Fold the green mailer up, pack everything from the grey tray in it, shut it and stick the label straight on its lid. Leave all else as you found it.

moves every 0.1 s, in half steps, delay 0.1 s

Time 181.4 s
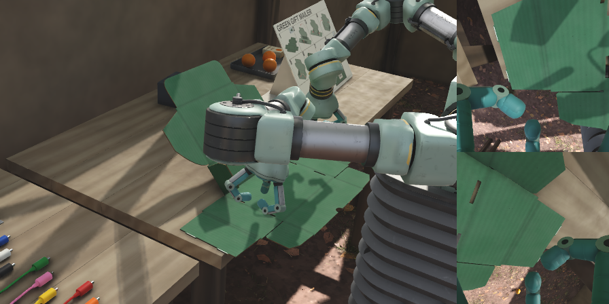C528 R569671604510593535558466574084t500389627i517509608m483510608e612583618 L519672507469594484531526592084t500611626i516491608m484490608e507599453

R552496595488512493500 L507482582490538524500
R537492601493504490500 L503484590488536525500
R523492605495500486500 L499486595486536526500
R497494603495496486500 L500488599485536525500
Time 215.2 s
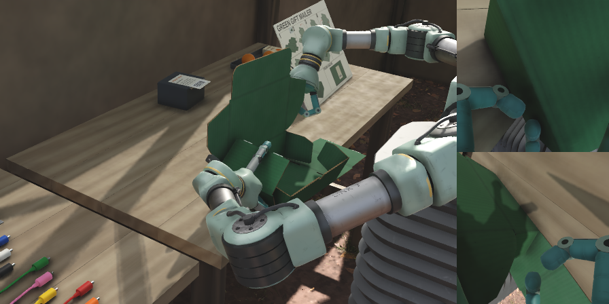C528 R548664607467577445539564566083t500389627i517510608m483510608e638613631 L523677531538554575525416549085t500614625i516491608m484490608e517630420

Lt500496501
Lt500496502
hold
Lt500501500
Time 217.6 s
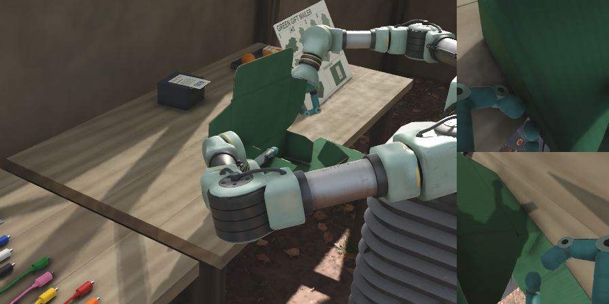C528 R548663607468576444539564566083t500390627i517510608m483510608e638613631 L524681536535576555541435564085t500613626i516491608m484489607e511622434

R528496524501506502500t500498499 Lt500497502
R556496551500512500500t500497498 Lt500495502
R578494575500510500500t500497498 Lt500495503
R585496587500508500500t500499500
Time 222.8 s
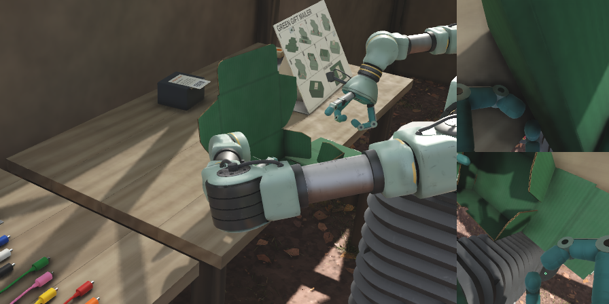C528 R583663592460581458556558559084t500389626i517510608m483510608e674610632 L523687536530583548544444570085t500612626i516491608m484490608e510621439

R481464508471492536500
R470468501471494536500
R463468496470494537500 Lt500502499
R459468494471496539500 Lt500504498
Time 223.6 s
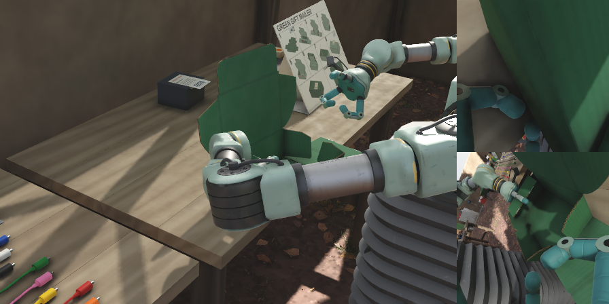C528 R572650592437540433519591536084t500389626i517510608m483510608e679616630 L524687536530583547544444570086t500615624i516491608m484490608e510621440

R499494496498500504500 Lt500497502
hold
hold
Lt500496502
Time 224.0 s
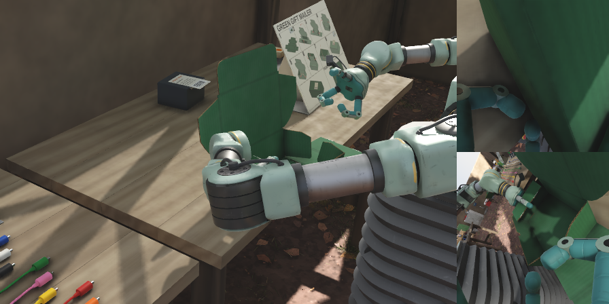C528 R571649592436537432517592535084t500389626i517510608m483510608e679617630 L524687536530583547544444570083t500610627i516491608m484490608e510621439

hold
Lt500496501
R499498496 Lt500499500
Lt500502499
R501498494 Lt500504498
Lt500504498
Lt500504498
hold
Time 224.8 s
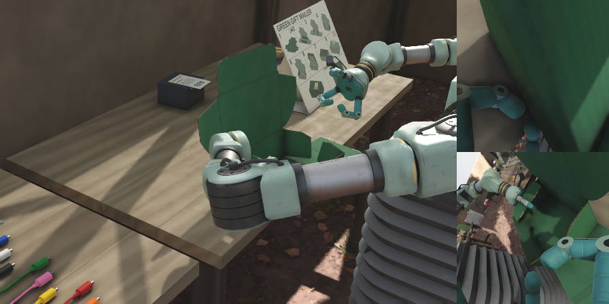C528 R571649592436537432517592535084t500389626i517510608m483510608e679617630 L524687536530583547544444570085t500612626i516491608m484490608e510621440

Ri494497502m505497502
Ri493496503m507496503 Lt500498502
Ri499499505m501499505 Lt500494504
Ri510505509m491505508 Lt500494504
Ri510506509m490506509 Lt500494504
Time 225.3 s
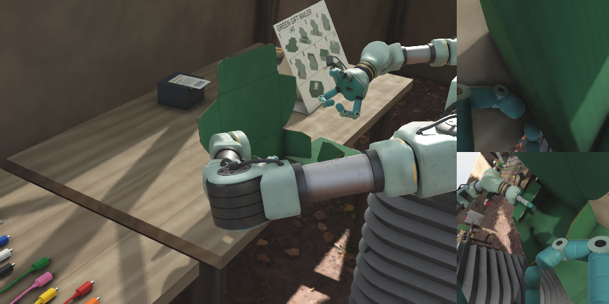C528 R571649592436537432517592535076t500389626i512507611m488507612e679617630 L524687536530583547544444570085t500613625i516491608m484490608e510621440

Ri511507508m489506508 Lt500495503
Ri512507507m488507507
Ri513507506m487507506 Lt500498501
Ri513508505m487508505 Lt500501500
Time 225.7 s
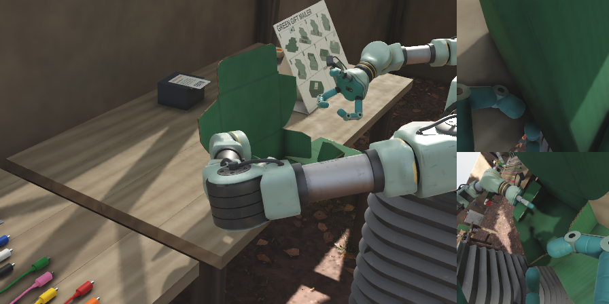C528 R571649592436537432517592535096t500389626i525514622m475514622e679617630 L524687536530583548544444570082t500608628i516491608m484490608e510621440

Ri513508504m487508504 Lt500503499
Ri511506504m489506504
Ri508505504m492505504 Lt500502499
Ri506503503m494503504 Lt500503499
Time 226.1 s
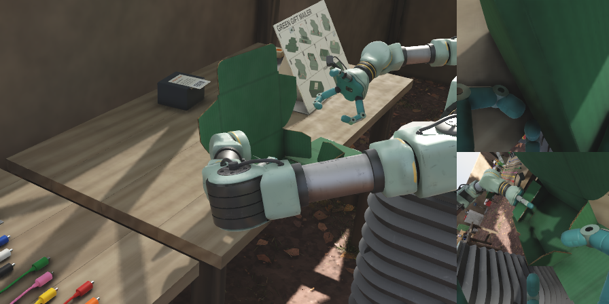C528 R571649592436537432517592535120t500389626i541524628m460524628e679617630 L524687536530583547544444570084t500611627i516491608m484490608e510621440

Ri506503503m494503503
Ri506503503m494503503
Ri505503503m494503503 Lt500498501
Ri505503503m495503503 Lt500499500
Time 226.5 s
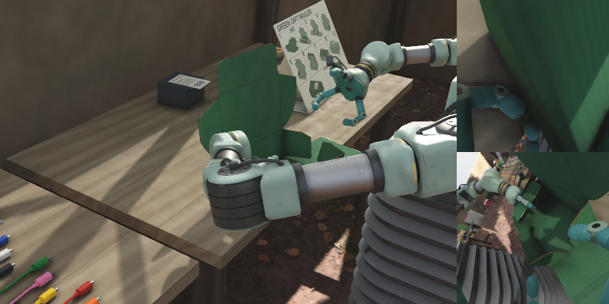C528 R571649592436537432517592535132t500389626i548527633m452528633e679617630 L524687536530583548544444570087t500615624i516491608m484490608e510621440

Ri505503503m495503502 Lt500498500
Ri505503502m495503502 Lt500497501
Ri506503502m494503502 Lt500496502
Ri506504502m494503502 Lt500496501
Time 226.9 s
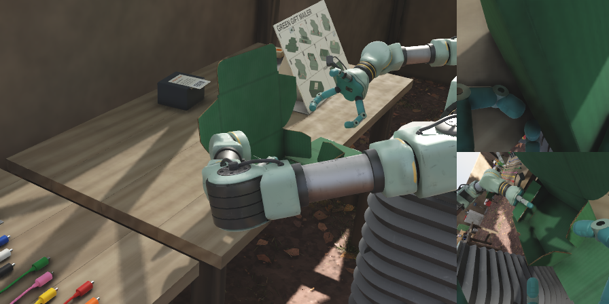C528 R571649592436537432517592535142t500389626i555531636m446531636e679617630 L524687536530583547544444570084t500612626i516491608m484490608e510621439

Ri506504501m494503502 Lt500498501
Ri506504501m494504501 Lt500501500
Ri506503501m494504501 Lt500504498
Ri506503501m494504500 Lt500504498
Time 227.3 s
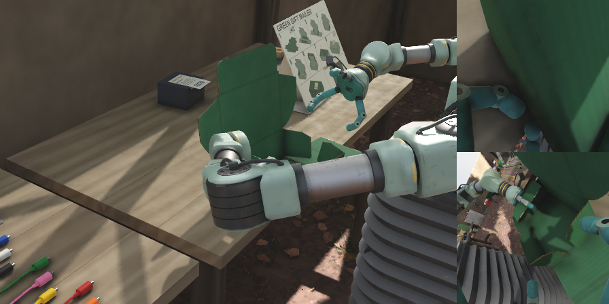C528 R571649592436537432517592535142t500389626i562536638m438535638e679617630 L524687536530583547544444570083t500609627i516491608m484490608e510621439

Ri506503500m494504500 Lt500504498
Ri506504500m494504500 Lt500504498
Ri506504500m494503500 Lt500502499
Ri506504499m494503499 Lt500498501
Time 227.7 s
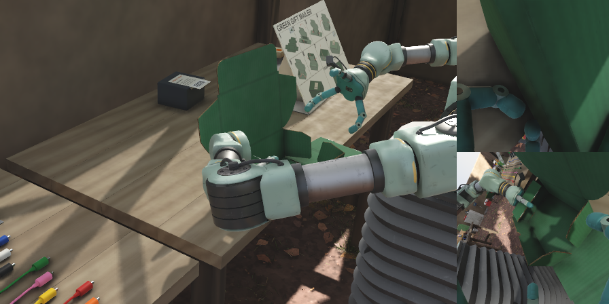C528 R571649592436537432517592535142t500389626i569540639m430540639e679617630 L524687536530583547544444570086t500615624i516491608m484490608e510621440

Ri506503499m494503499
Ri506503499m494504499 Lt500497502
Ri506503499m494504499 Lt500496502
Ri506503498m494503498 Lt500495502
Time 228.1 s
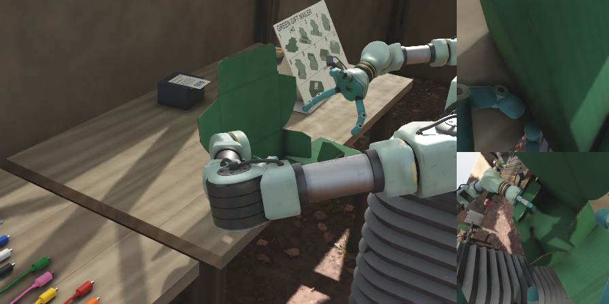C528 R571649592436537432517592535142t500389626i577544638m423544638e679617630 L524687536530583547544444570085t500613625i516491608m484490608e510621439

Ri506504498m494503498 Lt500495502
Ri506504497m494503497
Ri506504497m494504497 Lt500501501
Ri506503497m495503497
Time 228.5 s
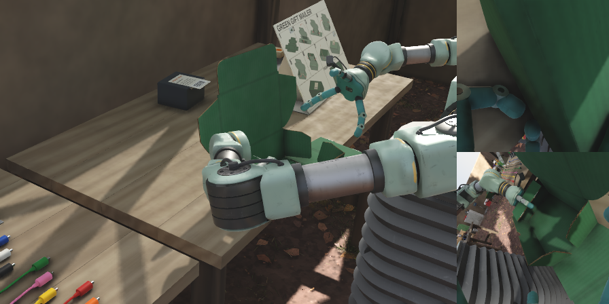C528 R571649592436537432517592535142t500389626i585549635m415549635e679617630 L524687536530583547544444570082t500608627i516491608m484490608e510621439

Ri505503497m495503497 Lt500502500
Ri505503496m495503497 Lt500502500
Ri505503496m495503496
Ri505503496m495503496
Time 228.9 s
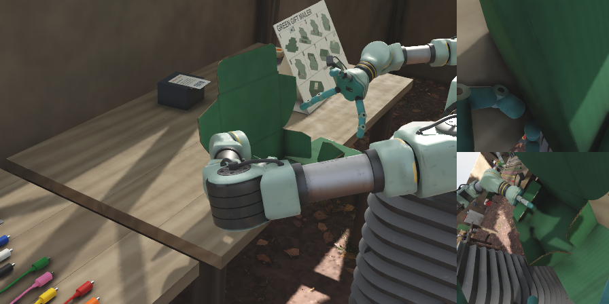C528 R571649592436537432517592535142t500389626i591553632m409552632e679617630 L524687536530583548544444570084t500612626i516491608m484490608e510621440

Ri505503496m495503496 Lt500498502
Rm495503496 Lt500497502
Lt500498500
Lt500498500
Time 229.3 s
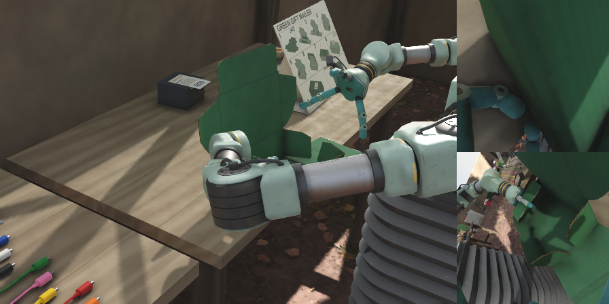C528 R571649592436537432517592535142t500389626i597556627m403556627e679617630 L524687536530583548544444570085t500613626i516491608m484490608e510621439

Lt500497501
R501498497 Lt500497501
R494512492 Lt500499500
R488530482 Lt500502499
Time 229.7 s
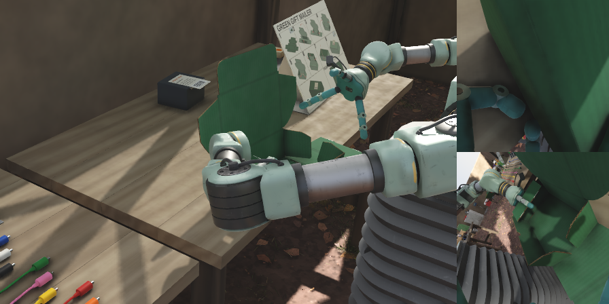C528 R571649592436537432517592535142t500389626i598556627m402557626e679617630 L524687536530583547544444570082t500609627i516491608m484490608e510621439

R480544475e471520503 Lt500504498
R478548471 Lt500504498
R477548472 Lt500503498
R478548471 Lt500503499
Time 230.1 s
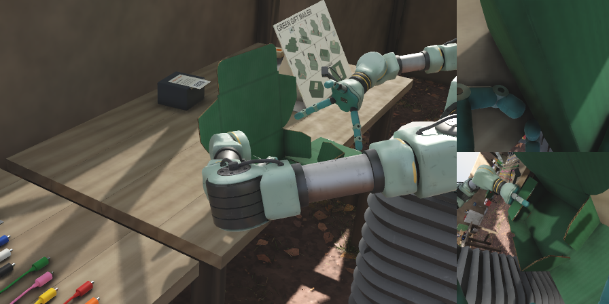C528 R568657588437537432517592535142t500389626i597556627m402557627e675620630 L524687536530583547544444570085t500613625i516491608m484490608e510621440

R478546471 Lt500501500
R478540471 Lt500498502
R478532471 Lt500496503
R479522473 Lt500496502
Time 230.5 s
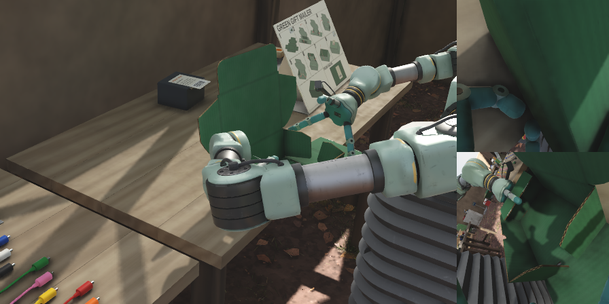C528 R563665583437537432517592535142t500389626i597556627m402557627e670625630 L524687536530583548544444570086t500614625i516491608m484490608e510621439

R480514475
R482508476500500500500 Lt500496502
R480506475 Lt500496502
R483506475 Lt500497501
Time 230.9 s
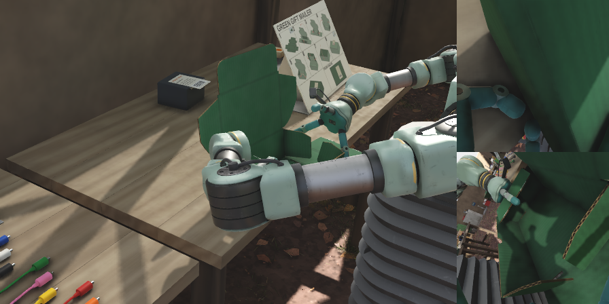C528 R560668579437537432517592535142t500389626i597556627m402557627e666628630 L524687536530583547544444570083t500610627i516491608m484490608e510621439

R488504482 Lt500500501
Lt500503500
R498498494
Ri498499502 Lt500503499
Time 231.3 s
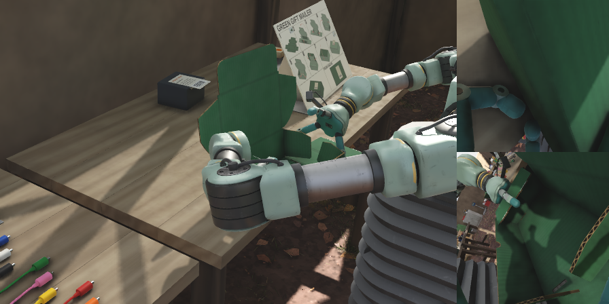C528 R558669576437537432517592535142t500389626i598557626m402557627e663630629 L524687536530583548544444570084t500611627i516491608m484490608e510621439

Ri497498503 Lt500502498
Rm502499501 Lt500500499
Ri498499502m509495509 Lt500498501
Ri489494510 Lt500496502
Ri484490514m507496507 Lt500496502
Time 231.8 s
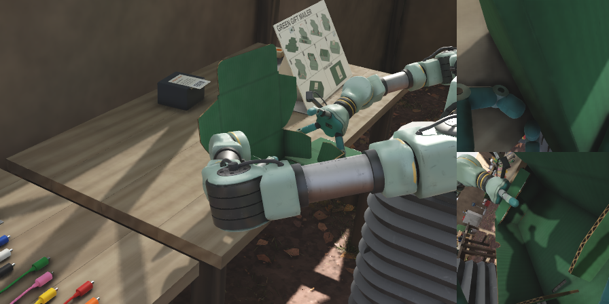C528 R558669576436537432517592535142t500389626i597556627m405555629e663630629 L524687536530583548544444570085t500613625i516491608m484490608e510621439

Rm510494508 Lt500496501
Ri488493510m511494508 Lt500498500
Ri491496507m510495507 Lt500502499
Rm508497505 Lt500504498
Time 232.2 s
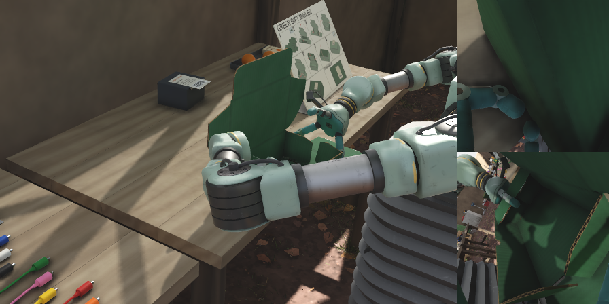C528 R558669577436537433517592535142t500389626i591551633m410551634e663629630 L523687536530583547544444570082t500608627i516491608m484489607e510621439

Ri491497506m506498504
Lt500503499
Lt500503499
hold
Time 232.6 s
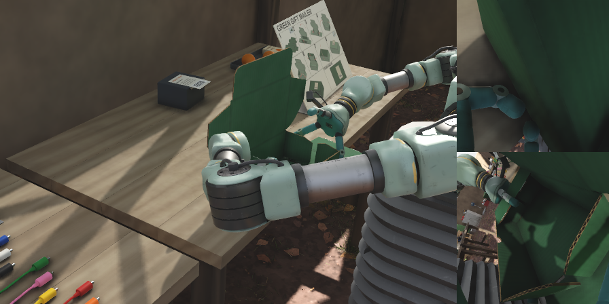C528 R558669576436538433517592535142t500389626i591552633m411551635e663629630 L523687536530583547544444570084t500612626i516491608m484489607e510621439

Lt500499501
Lt500496503
hold
L502502499497498502500t500496502
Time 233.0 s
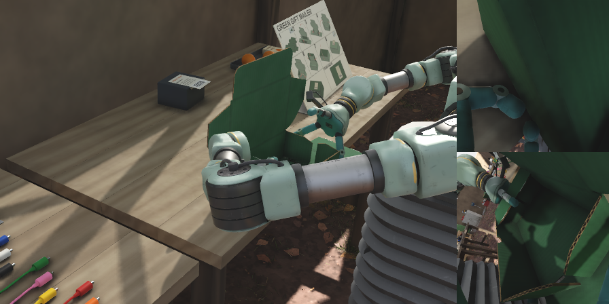C528 R558669576436538433517592535142t500389626i591552633m411551635e663629630 L523687536530583548544444570085t500613626i516491608m484489607e510621439

L498508494492498506500
L499516491488498508500t500497501
L496518491488498508500
L497514492492498506500t500504498
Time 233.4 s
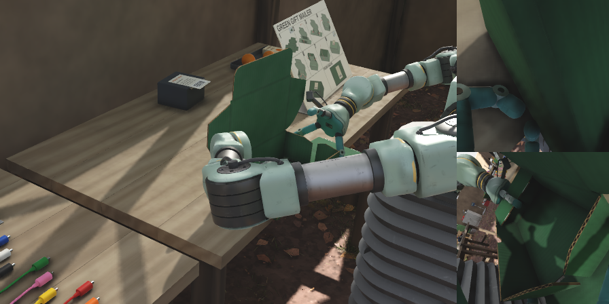C528 R558669576436537433517592535142t500389626i591552634m411551635e663629629 L523688535527585545544447572082t500609628i516491608m484490608e509620440

Lt500505497
L501510494t500505497
L502510496497500499500
Lt500500501
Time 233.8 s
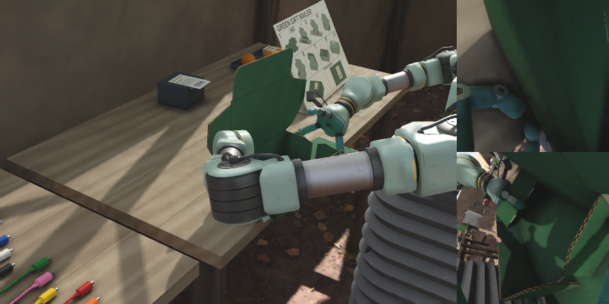C528 R558669576436537432517592535142t500389626i591551634m411551635e663630629 L522689534525587542545451574085t500613625i516491608m484490608e509619441

Lt500497502
Lt500495503
Ri503502497m496502497
Ri508504493m491505491 Lt500497501
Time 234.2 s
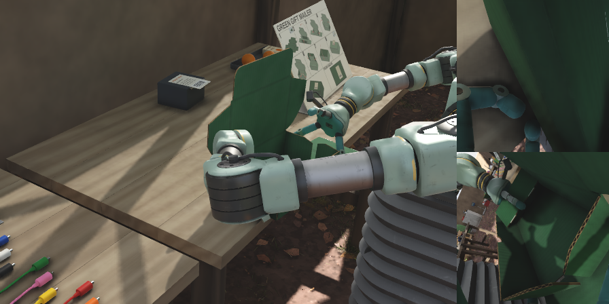C528 R558669576436537432517592535142t500389626i591552634m411551635e663630629 L522689534525587542545451575083t500610627i516491608m484490608e509619441

Ri509505492m489506490 Lt500499500
Rm493504493 Lt500501499
Ri501501499m498502498 Lt500503498
Ri500501499m501500500 Lt500505498
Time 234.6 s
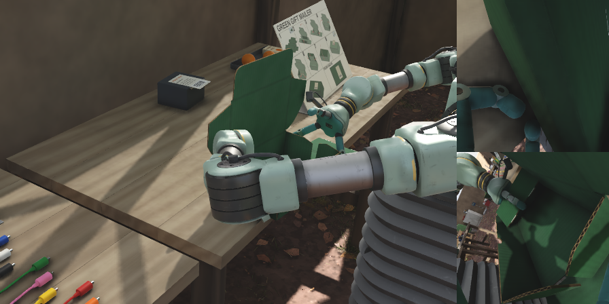C528 R558669576437537432517592535142t500389626i599556626m401557626e662630629 L522689534525587542545451575083t500610627i516491608m484490608e509619442

Rm498501497 Lt500504498
Ri499500500 Lt500504498
Rm496502495 Lt500499500
Rm496503495 Lt500496502
Lt500498501
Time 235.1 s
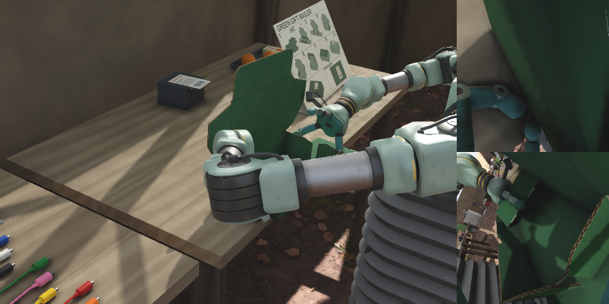C528 R558669576437537432517592535142t500389626i597556627m403555628e662630629 L522689534525587542545451575086t500615624i516491608m484490608e509619442

Lt500496502
Rm499501498 Lt500496502
Lt500495502
Rm499500499 Lt500498501
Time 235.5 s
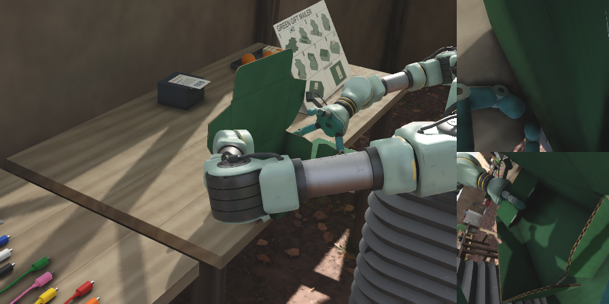C528 R558669576437537432517592535142t500389626i596555628m401557625e662630629 L522689534525587542545451575083t500610627i516491608m484490608e509619442

Rm497502496 Lt500501500
R500498500 Lt500503500
Rm497502497
R498498501 Lt500503499
Rm498501498 Lt500503498
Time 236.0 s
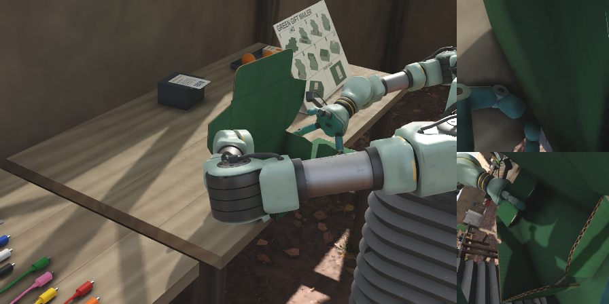C528 R558669576437537432517592535142t500389626i596555628m402557627e662630629 L522689534525587542545451575084t500611627i516491608m484490608e509619442

Rm501499501 Lt500503498
Lt500500499
Lt500498501
R504496502 Lt500497501
R515490514 Lt500496502
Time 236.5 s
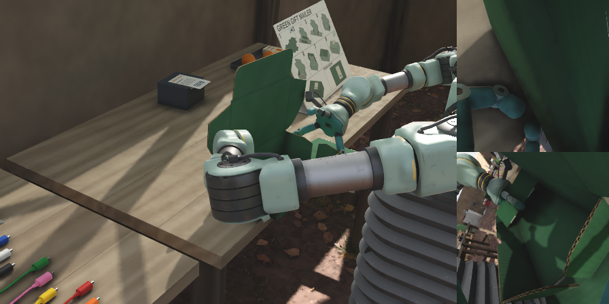C528 R558669576437537432517592535142t500389626i596555628m402557626e662630629 L522689534525587542545451575085t500613625i516491608m484490608e509619442

R524486525 Lt500496501
R530482533500498500500
R530472533 Lt500501500
R530450538 Lt500505498
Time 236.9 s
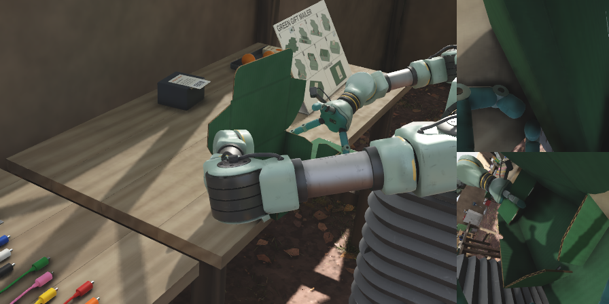C528 R561667581437537432517592535142t500389626i596555628m402557626e666628630 L522689534525587542545451575082t500608628i516491608m484490608e509619442

R532430536
R532418536 Lt500504498
R534414535
R534414535 Lt500500501
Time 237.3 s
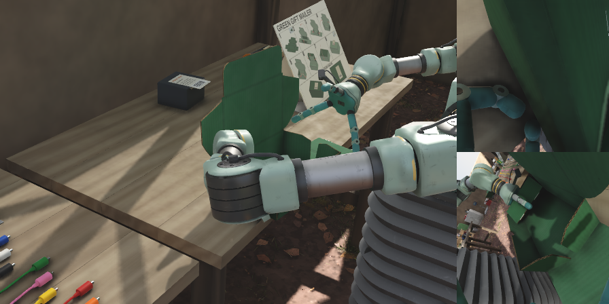C528 R567656588437537432517592535142t500389626i596555628m402557626e673622630 L522689534525587542545451575086t500614625i516491608m484490608e509619442

R529424531e527460501 Lt500496503
R518452519
Lt500497501
R502494499 Lt500498500
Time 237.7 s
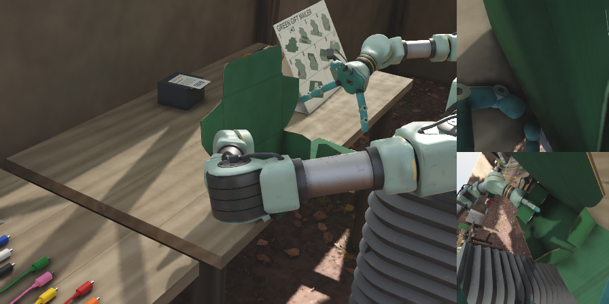C528 R571644593437537432517592535142t500389626i596555628m402557626e678615630 L522689534525587542545451575084t500611627i516491608m484490608e509619442

Lt500498500
Lt500498500
Rt500528519i474485514m528484515 Lt500500499
Rt500569529i439465507m562464508 Lt500503499
Rt500602518i425457477m576456477
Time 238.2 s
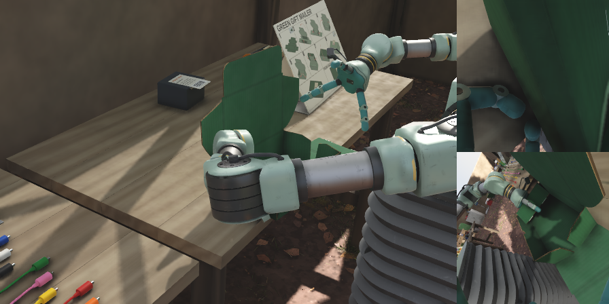C528 R571644593437537431517592534142t500394631i592553632m407553631e679615630 L522689534525587542545451575082t500608627i516491608m484490608e509619442

Rt500581502i448471471m552470471 Lt500504499
Ri478487474m522487474 Lt500503499
Rt500516494m505497491 Lt500501500
Ri498498495m502499495 Lt500498501
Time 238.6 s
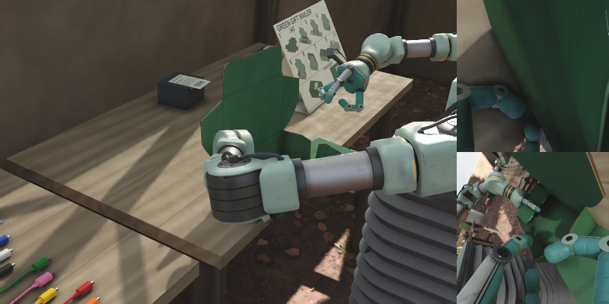C528 R571644593437537431516592534017t500495649i519511613m481511613e679615630 L522689534525587542545451575085t500614626i516491608m484490608e509619442

hold
Ri499500498 Lt500498500
Rt500497500 Lt500497501
Rt500487503 Lt500497501
Rt500487503
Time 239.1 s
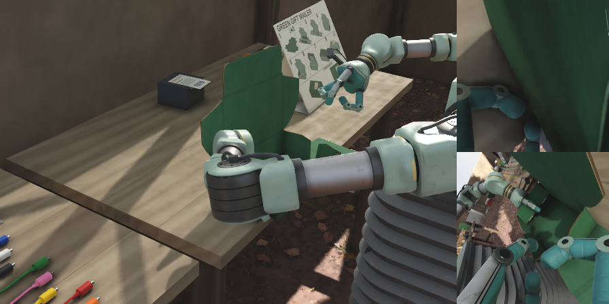C528 R571644593437537431517592534010t500499646i517510608m483510608e679615630 L522689534525587542545451575083t500611627i516491608m484490608e509619442

Rt500487502 Lt500501500
Rt500476506 Lt500503499
Rt500465506 Lt500503499
Rt500466504 Lt500503498
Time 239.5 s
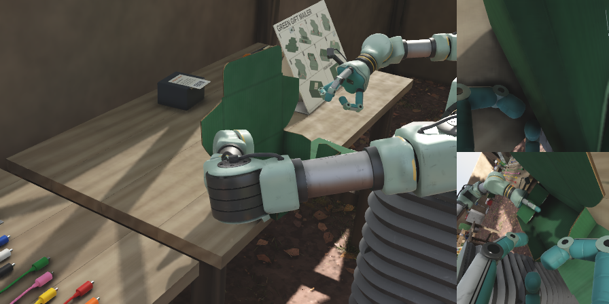C528 R571644593437537431516592534023t500480651i517510608m483510608e679615630 L522689534525587542545451575084t500611626i516491608m484490608e509619442

Rt500468498 Lt500502499
Rt500469494
Rt500470491 Lt500499501
Rt500472489 Lt500496503
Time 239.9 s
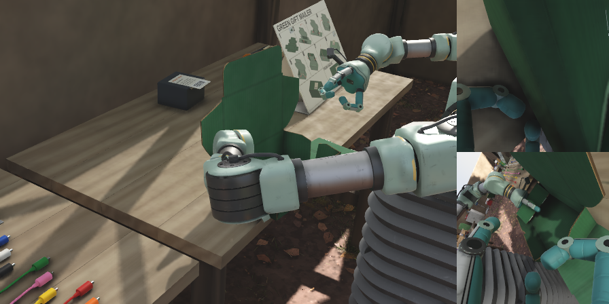C528 R571644593437537431516592534052t500436653i517510608m483510608e679615630 L522689534525587542545451575086t500614625i516491608m484490608e509619442

Rt500475487 Lt500495503
Rt500477485 Lt500495503
Rt500480484 Lt500495502
Rt500486489
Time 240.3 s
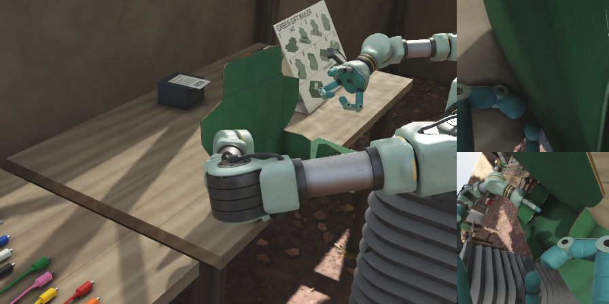C528 R571644593437537431516592534075t500402638i517510608m483510608e679615630 L522689534525587542545451575083t500610628i516491608m484490608e509619442

Rt500493494 Lt500499500
Lt500504499
hold
Lt500504498
Lt500504498
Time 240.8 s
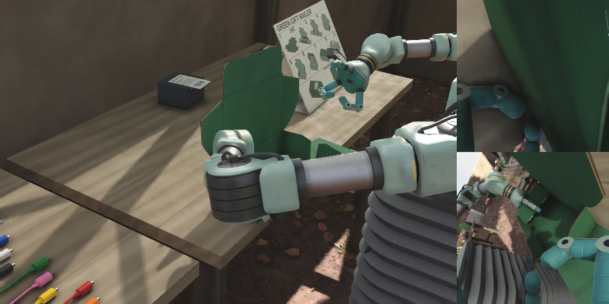C528 R571644593437537431516592534084t500389627i517510608m483510608e679615630 L522689534525587542545451575085t500613626i516491608m484490608e509619442

Lt500502498
hold
Lt500499500
Lt500497501
Lt500496502
Lt500496502
hold
Lt500501500
Lt500504498
Lt500504498
R503502498504500495500 Lt500504498
R511510498514502485500 Lt500502499
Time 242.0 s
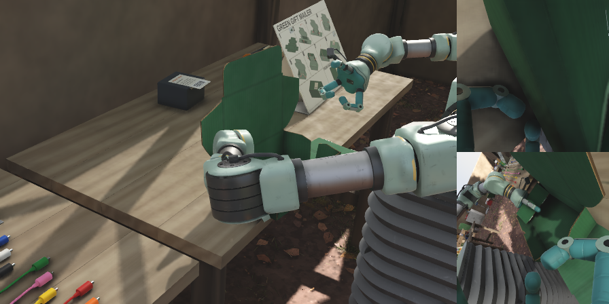C528 R571644593437537431516592534084t500389626i517510608m483510608e679615630 L522689534525587542545451575085t500613625i516491608m484490608e509619442

R518518498524504474500 Lt500499501
R522520497529504468500 Lt500496503
R521520495530504465500 Lt500496503
R521518495531504464500 Lt500496502
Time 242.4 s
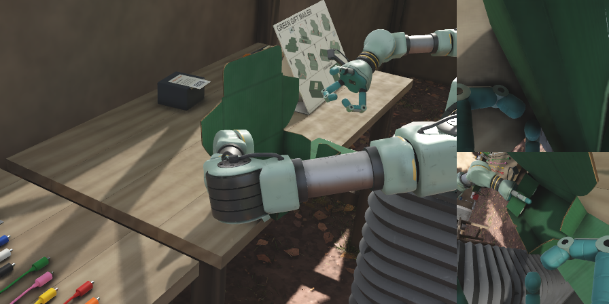C528 R574647593442552437528585544084t500389626i517510608m483510608e679612631 L522689534525587542545451575085t500613626i516491608m484490608e509619442

R517516493532504466500 Lt500497501
R517512493532504466500 Lt500497501
R516510492531504467500
R514508488531504467500 Lt500500501
